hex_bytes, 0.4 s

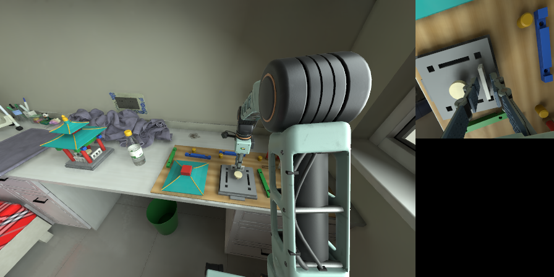R 151 523 478, 0 100 0, 15 0 99, 25. Base. Camera 589, 0 59 80, 100 0 0

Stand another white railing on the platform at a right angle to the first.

7BE8095E1800800800D0C800800800
